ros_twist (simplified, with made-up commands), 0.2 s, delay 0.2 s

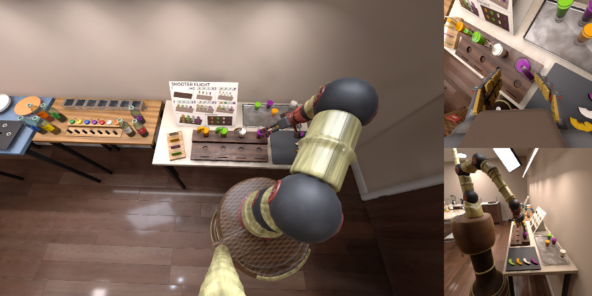R 419 -278 187, 33 32 -89, 19 -94 -27, 81. Camera 32 164 1034, 41 -16 -90, -37 -93 0

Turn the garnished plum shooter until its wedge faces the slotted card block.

twist: {linear: {x: 0.076, y: 0.013, z: -0.040}, angular: {x: -0.78, y: 0.42, z: 1.09}}
gripper: {position: 0.064}
